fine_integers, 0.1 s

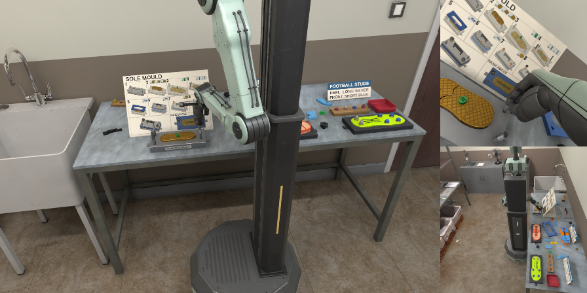R 170 -293 85, 5 -9 -99, 1 -100 9, 0, tips 18 54 146, 31 63 149, 7 63 147, -13 51 68. Base. Camera 180 1000 825, -7 -82 -57, -99 11 -4
16992,-29346,8500,30484,153,695,0,1835,5353,14569,3139,6273,14944,732,6256,14722,-1337,5123,6755,0,0,0

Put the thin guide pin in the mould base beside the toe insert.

16968,-29034,7440,30472,145,842,0,2123,6090,14370,2919,5597,14715,746,5971,14628,-1333,5046,6800,-20,0,-1
